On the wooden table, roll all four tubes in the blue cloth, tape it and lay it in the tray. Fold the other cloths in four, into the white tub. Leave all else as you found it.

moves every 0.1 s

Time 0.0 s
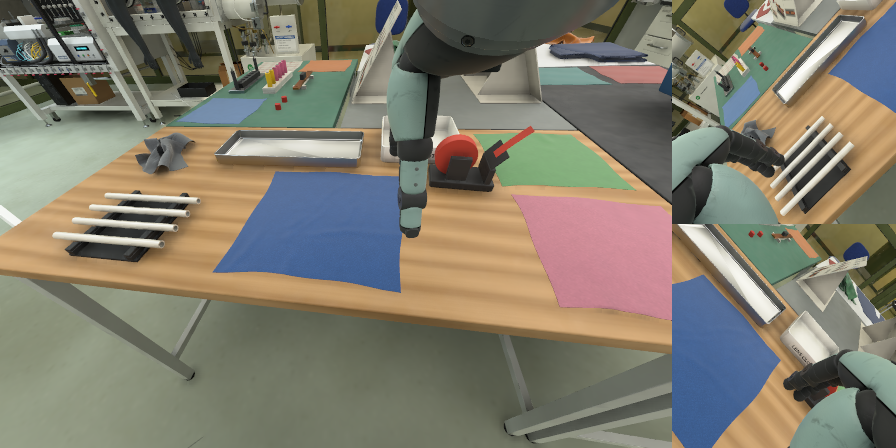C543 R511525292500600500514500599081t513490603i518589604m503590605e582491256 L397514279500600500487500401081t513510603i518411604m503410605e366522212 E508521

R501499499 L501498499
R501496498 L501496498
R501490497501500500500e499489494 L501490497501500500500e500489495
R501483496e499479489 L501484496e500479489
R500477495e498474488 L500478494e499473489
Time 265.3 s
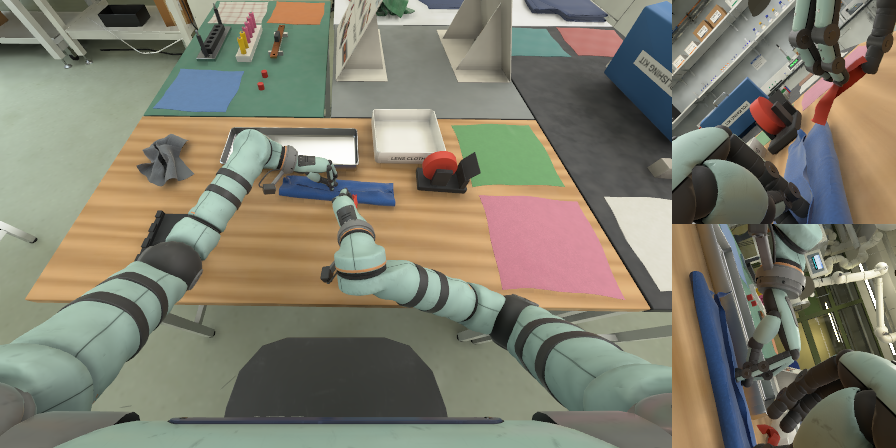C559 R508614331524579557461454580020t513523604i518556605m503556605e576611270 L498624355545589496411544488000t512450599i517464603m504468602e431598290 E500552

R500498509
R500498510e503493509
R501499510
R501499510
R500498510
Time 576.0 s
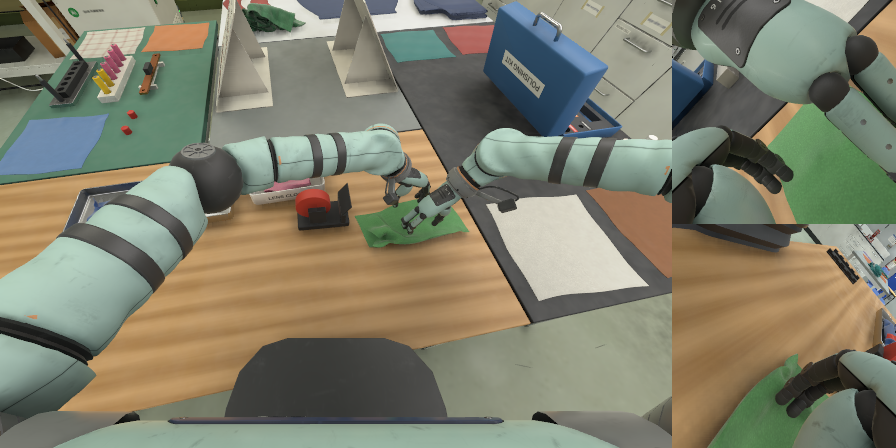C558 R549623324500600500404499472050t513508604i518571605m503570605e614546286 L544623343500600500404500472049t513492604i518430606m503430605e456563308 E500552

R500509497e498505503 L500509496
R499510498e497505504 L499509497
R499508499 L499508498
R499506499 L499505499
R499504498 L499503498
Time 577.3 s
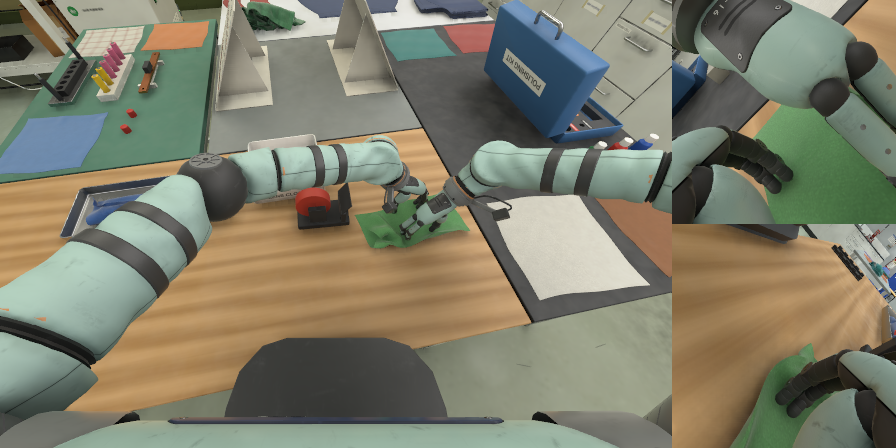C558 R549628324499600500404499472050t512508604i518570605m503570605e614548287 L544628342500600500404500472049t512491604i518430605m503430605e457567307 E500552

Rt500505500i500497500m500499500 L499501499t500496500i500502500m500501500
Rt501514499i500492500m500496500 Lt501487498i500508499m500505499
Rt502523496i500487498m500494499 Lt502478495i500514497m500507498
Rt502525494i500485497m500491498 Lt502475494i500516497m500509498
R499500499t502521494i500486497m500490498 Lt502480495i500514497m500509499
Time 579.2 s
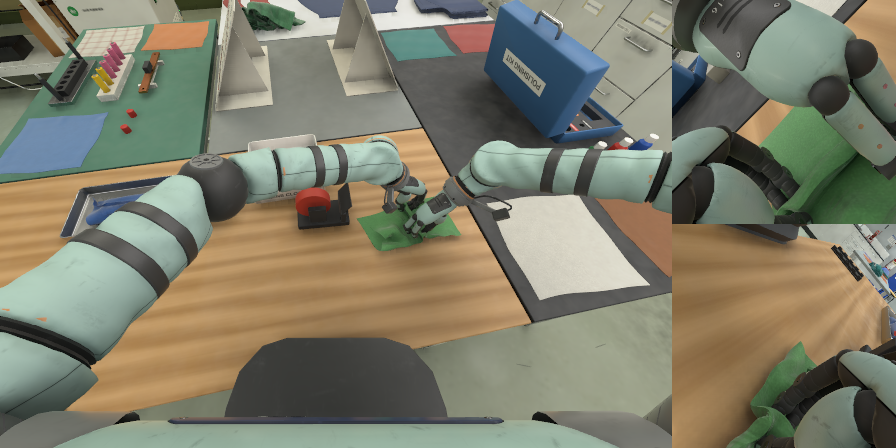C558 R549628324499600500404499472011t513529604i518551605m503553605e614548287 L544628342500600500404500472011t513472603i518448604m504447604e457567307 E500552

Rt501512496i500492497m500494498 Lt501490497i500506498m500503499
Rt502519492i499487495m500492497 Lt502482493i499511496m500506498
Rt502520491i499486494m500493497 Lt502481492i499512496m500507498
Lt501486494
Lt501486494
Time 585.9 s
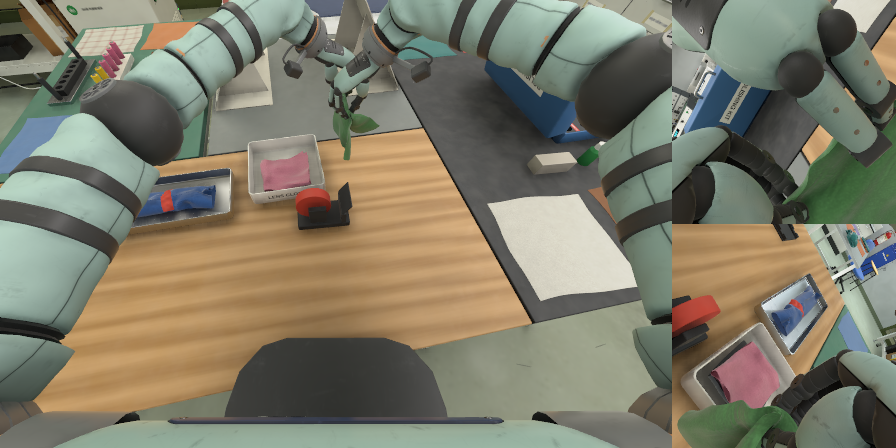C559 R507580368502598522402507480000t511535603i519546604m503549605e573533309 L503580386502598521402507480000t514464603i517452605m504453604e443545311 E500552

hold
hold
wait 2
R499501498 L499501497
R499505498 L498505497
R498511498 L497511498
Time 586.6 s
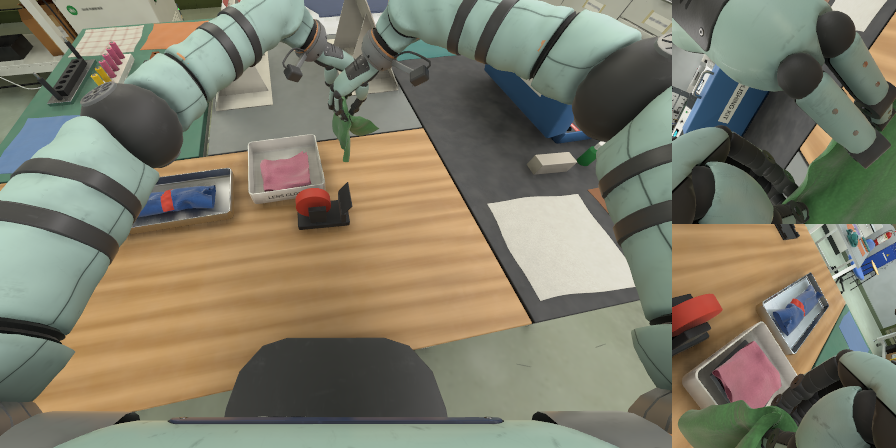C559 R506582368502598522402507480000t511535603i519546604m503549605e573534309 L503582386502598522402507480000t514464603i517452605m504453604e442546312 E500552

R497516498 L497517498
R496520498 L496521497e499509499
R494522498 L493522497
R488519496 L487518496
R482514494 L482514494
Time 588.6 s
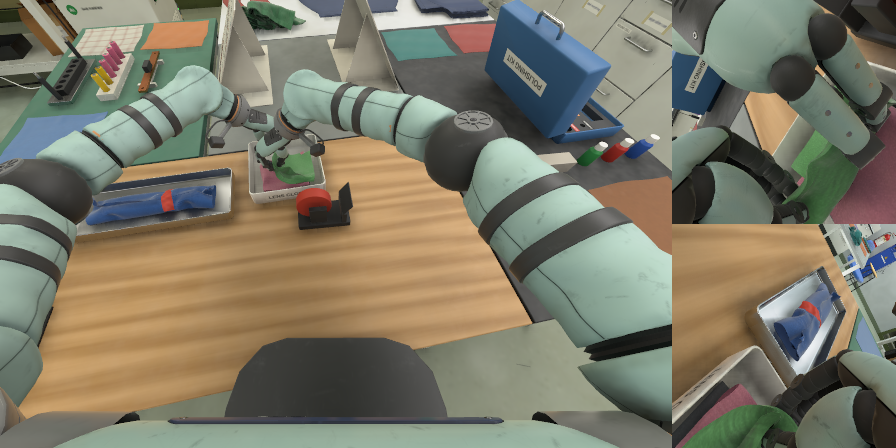C559 R463611360499598522402504480000t511535603i519546604m503549605e539552308 L460611378499597523402503480000t514464603i517452605m504453604e406562300 E500552

R486513494502500502500 L485513495501500502500
R490511495502500503500 L489511496502500503500
R493508496502500503500 L493509496502500503500
R496505497 L496505498
R498503497501500501500 L498502498501500501500
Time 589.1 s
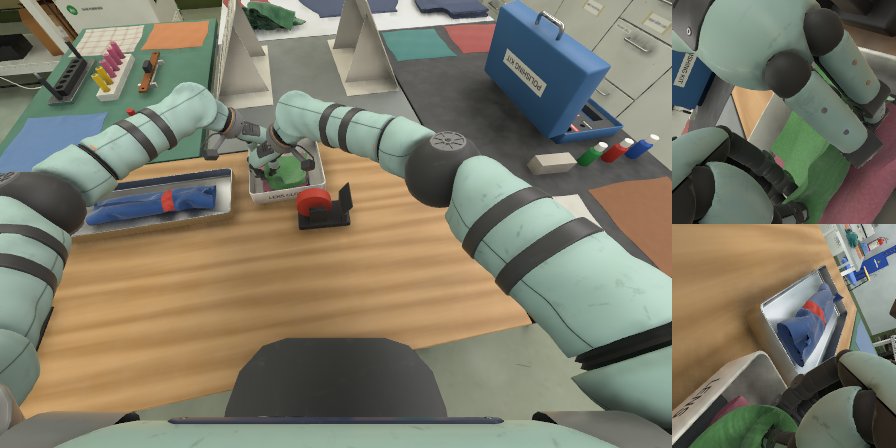C559 R458617359496597525402501480000t511535603i519546604m503549605e534557305 L455617377495597525402500480000t514464603i517452605m504453604e403565298 E500552

R500500498501500501500
hold
L501499499
hold
hold
hold
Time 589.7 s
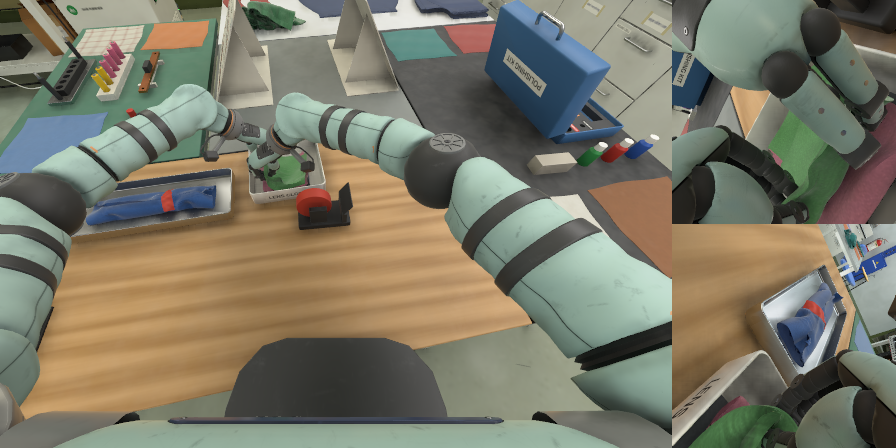C559 R458618359495597525402500480000t511535603i519546604m503549605e533558305 L454618377495597526402500480000t514464603i517452605m504453604e403566298 E500552

R503498497
L502497499
R503497497
hold
L501499499
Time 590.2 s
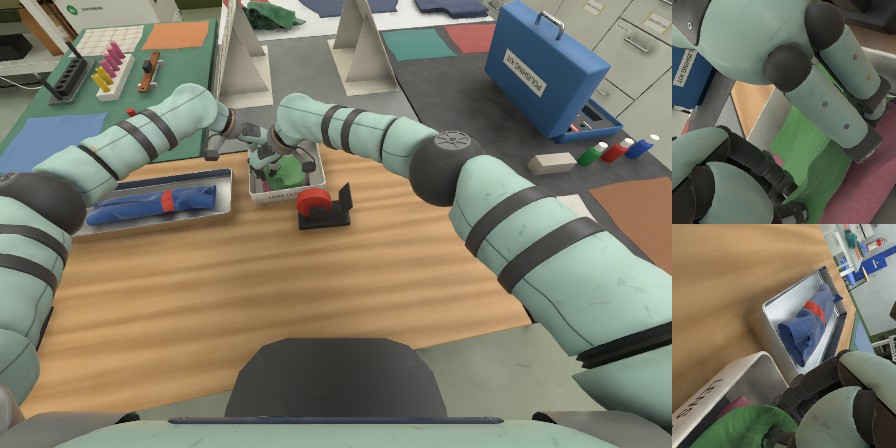C559 R458617358495597525402500480000t511535603i519546604m503549605e535558306 L455617377495597525402500480000t514464603i517452605m504453604e403566298 E500552

R501498498
Rt504517492i498488495m500493497 Lt501484493i500513495m500506498
Rt503507497i498496498m500498498 Lt500494497i500506498m500500499
Rt502493501i499507500m500506500 Lt499508501i500495500m500492501
Rt501485502i500512501m500510500 Lt498515502i499490501m500489501
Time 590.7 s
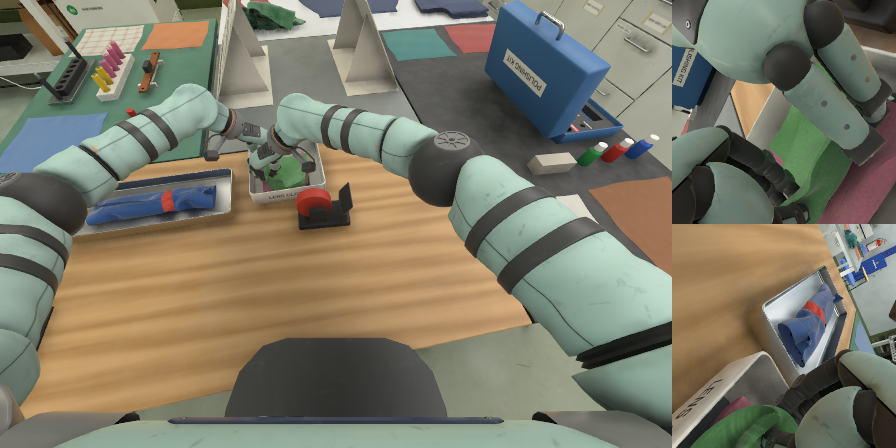C559 R458617358495597525402500480005t512533603i518549604m503551605e535558306 L455618377495597526402500480005t514467603i518451604m504449605e403566298 E500552

Rt501483502i500513501m500510501 Lt498517502i500488501m499489501
Rt500489501i500508501m500506500 Lt499511501i500492500m500494500
Rt500496500m500502500 Li500497500m500498500
Lt500501500
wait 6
R500496497 L499496498
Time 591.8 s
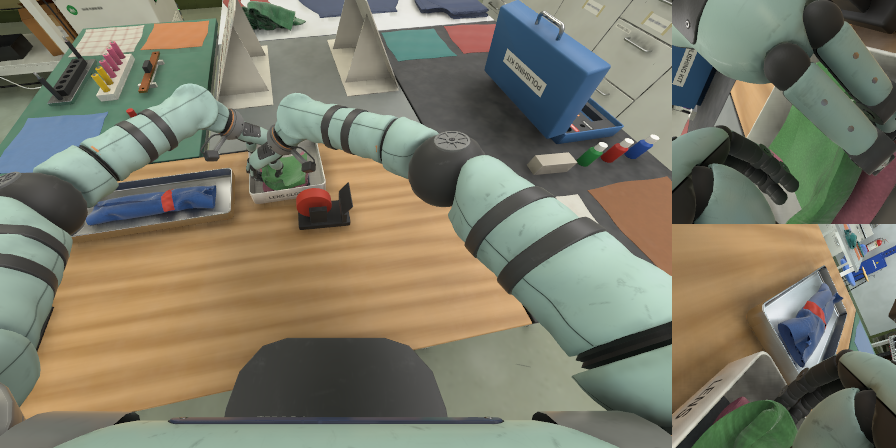C559 R458617358495597525402500480027t513520604i518559605m503559605e535558306 L455618377495597526402500480027t512480605i518441605m504441605e403566298 E500552

R497494495500500501500 L496494496
R495491492501500503500 L492491493
R494486489501500503500e506491503 L490487492
R498480489500500502500e509485505 L492482491499500500500
R504477489 L496479490
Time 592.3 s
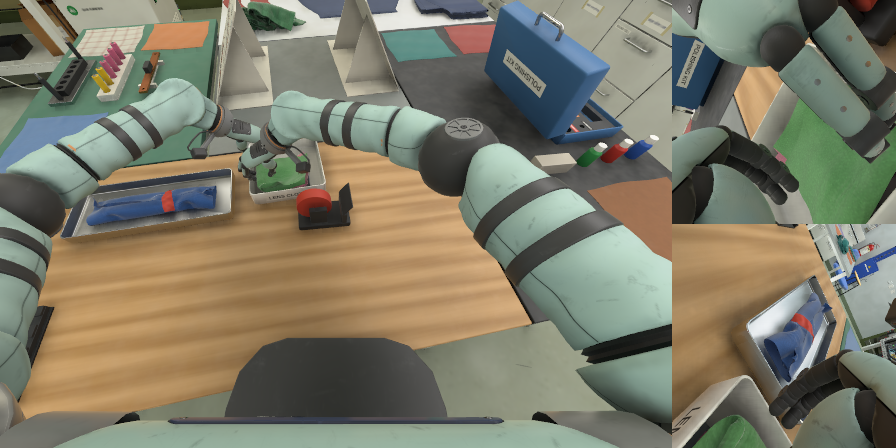C558 R456612355492596526402497480027t513520604i518559605m503559605e538553308 L450612374495597525402500480027t512480605i518441605m504441605e398563295 E500552

R510477490498501500500 L499480491498499500500
R516478493498502499500 L501481493498498500500
R521482496498503499500 L504484494498497499500
R523485499497504499500 L505485495498497499500
R524486500497504499500 L505487496498497500500
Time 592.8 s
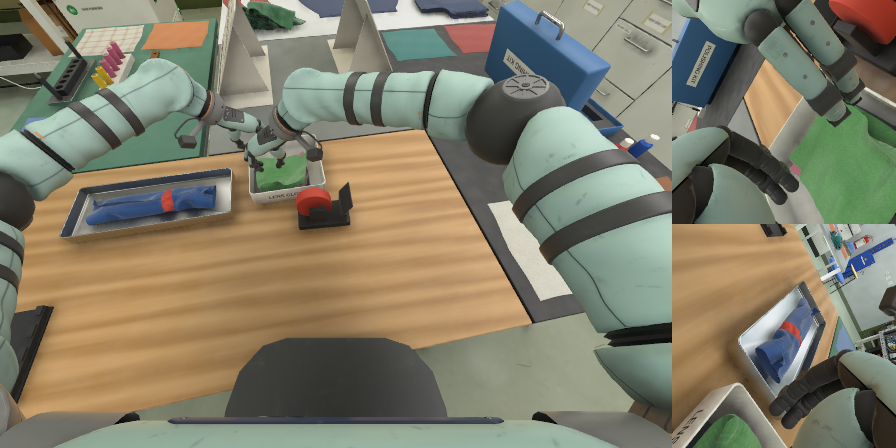C559 R464602352494597523401498485027t513520604i518559605m503559605e550543311 L451603370495597522403500476027t512480605i518441605m504441605e394557294 E500552

R524486500498504499500 L505488496498496500500
R524486500498504499500e518486500 L506487496498496499500
R524487500498505499500 L506487496499497499500
R522487500498504499500 L505488496499497500500
R521489500498503499500 L505489496498497500500
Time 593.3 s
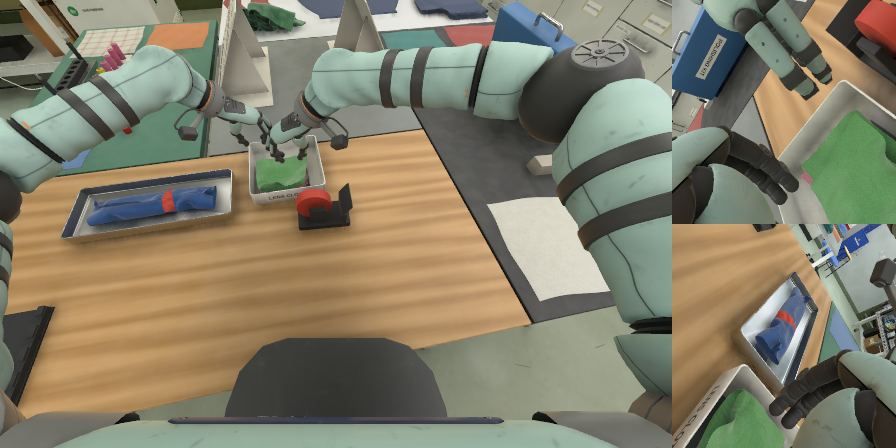C558 R477596353497598520400499493027t513520604i518559605m503559605e561536311 L453598369494598518405500470027t512480605i518441605m504441605e394554294 E500552

R517490500498503499500 L504490497
R513492500498503499500 L503493498499498500500
R509494499 L502495498
R506495499 L502496498
R503497499
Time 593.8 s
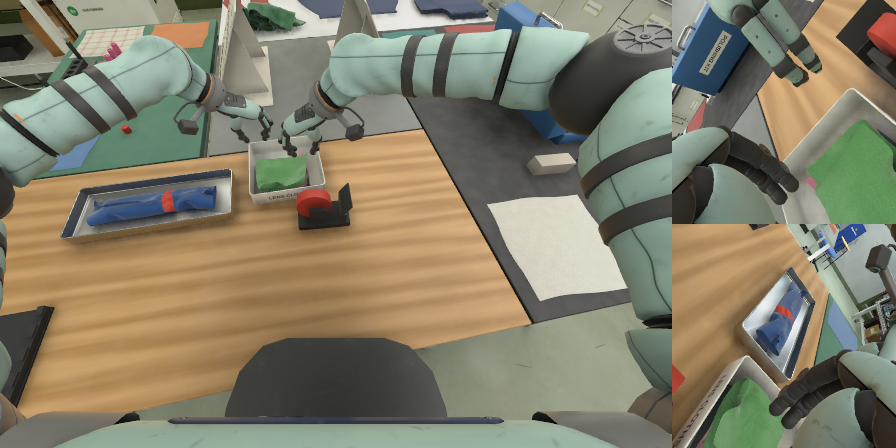C558 R483592353499598517400500497027t513520604i518559605m503559605e566533310 L454595368494598516406500467027t512480605i518441605m504441605e394552295 E500552

hold
L501498499
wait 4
R500499499
hold
hold
hold
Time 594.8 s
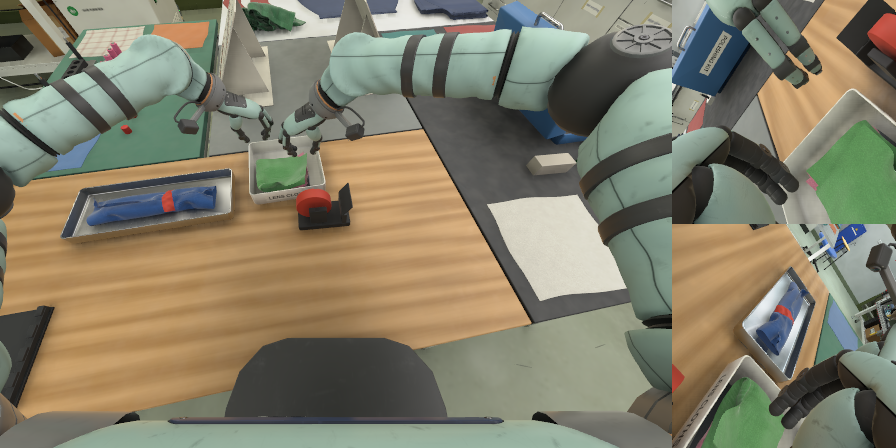C558 R483592354499598517400500497027t513520604i518559605m503559605e566533310 L454595368494598516406500467027t512480605i518441605m504441605e394552295 E500552

R505497497500502500500t500494500i500506500m500506500 L499496496500499500500t500505500i500495500m500495500
R510495495500503500500t500488500i500511500m500511500 L497494492500497500500t500511500i500489500m500489500
R517492493500505500500t500484500i500516500m500516500 L495491486500495500500t500516500i500484500m500484500
R523489490500508500500t500482500i500518500m500518500e520480493 L492488480500494500500t500518500i500482500m500482500
R529487487500510500500t500482500i500518499m500518500e524473489 L490485476500493500500t500519500i500482500m500482500
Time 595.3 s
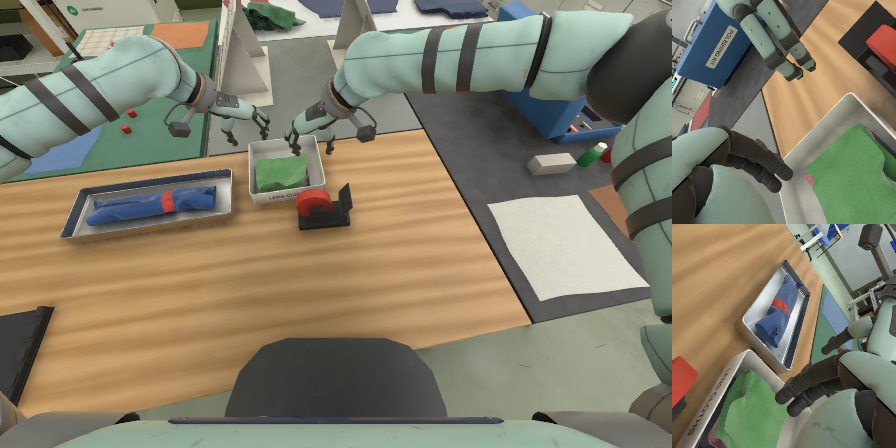C559 R489589351501598518400500506057t512505604i518575606m503575605e573526308 L451592363493598516408500461057t512495605i518425606m504426606e388548290 E500552

R533486486500511500500t500485499i500514499m500515500 L488484473500491500500t500516498m500485499
R535486485500511500500 L487485472500491500500i500492498
R534488484499512500500t500496499i500503499 L488487471499491499500i500496499m500495500e482482476
R532491484498513502500 L488489471499489497500
R531493484497514504500 L488491471499488495500
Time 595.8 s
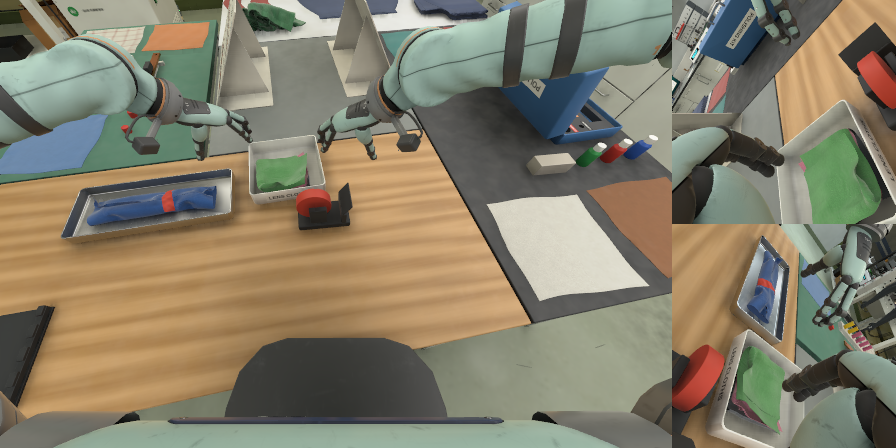C558 R507584343503599516404498528081t512490603i518587605m503589605e588512298 L444585348492599515417502444081t512510603i518411604m504410605e377539277 E500552

R531495483497514505500 L489493471498489494500
R530496482497514506500 L489494471498489494500
R529497482497514506500 L489495470499488494500
R529497481497514505500 L489495470499488494500
R527497482497514505500 L489495471499489494500
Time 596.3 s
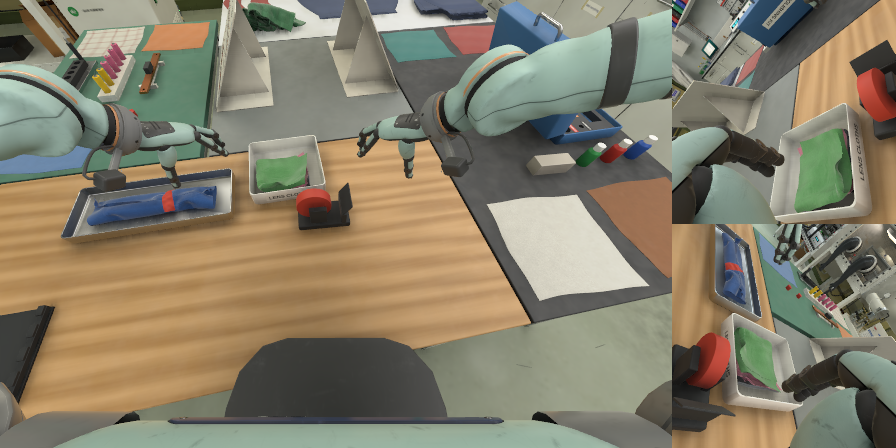C558 R524582334495599512416490553081t512490603i518586605m503589605e603506285 L438582332501599512433510427081t512511603i518411604m504410605e370531258 E500552

R525497484498512505500 L491495474499490494500
R520498487498510504500 L493496479499492496500
R516498490498508502500 L494497484499494497500
R510498493499505501500 L496498489499496498500
R506499496499503501500 L498499493499498499500
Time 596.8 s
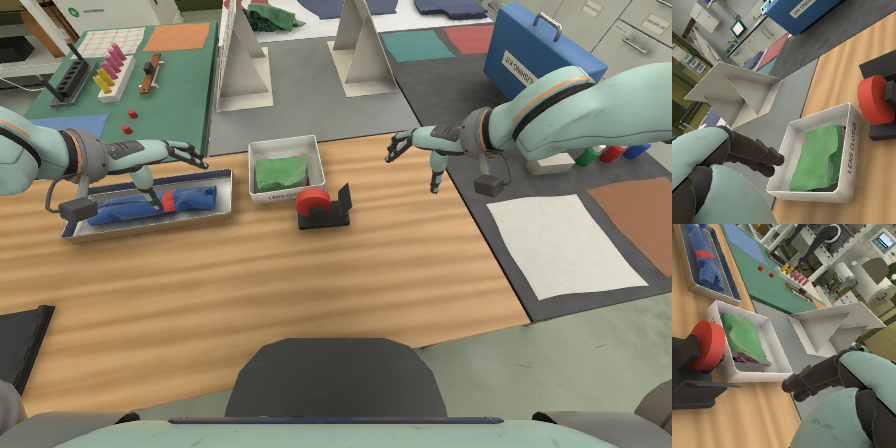C558 R533581328490599510427486567081t512490603i518586605m503589605e613510276 L434581322507599512445514418081t512511603i518411604m504410605e368523246 E500552

R503499498 L499499497
hold
L500498499500500500500
hold
hold
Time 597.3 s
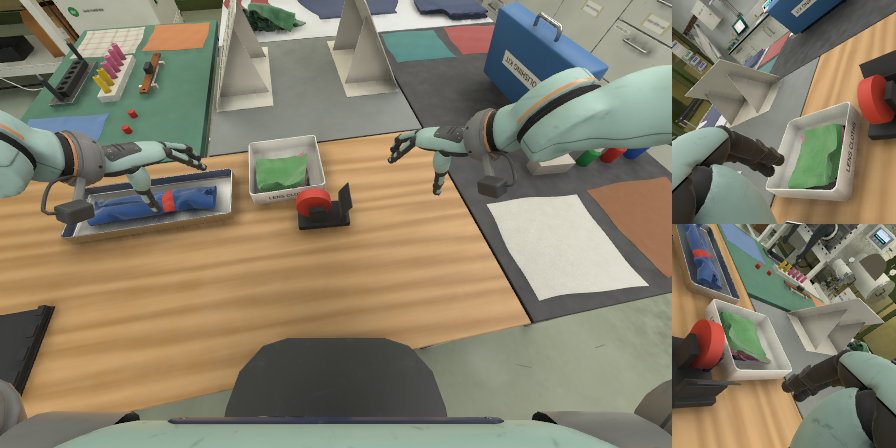C558 R534581328490599509428486568081t512490603i518586605m503589605e614510275 L433581321507599511445514417081t512511603i518411604m504410605e369523244 E500552

hold
hold
hold
hold
hold
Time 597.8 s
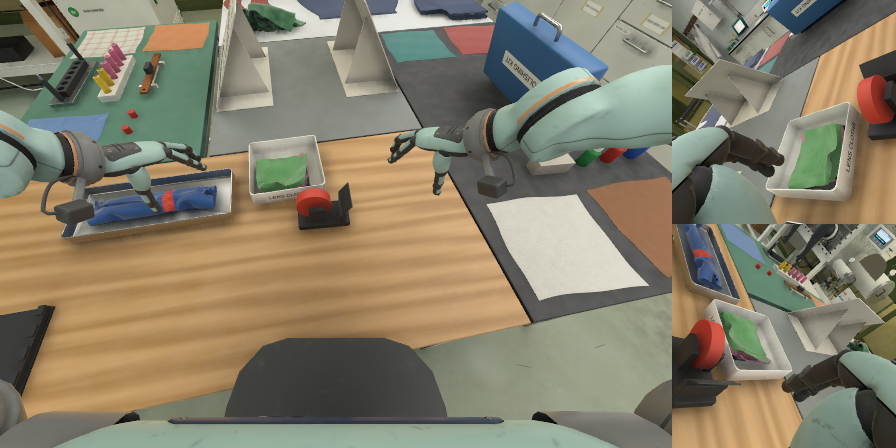C558 R534581328490599509428486568081t512490603i518586605m503589605e614510275 L433581321507599511445514417081t512511603i518411604m504410605e369523245 E500552

done
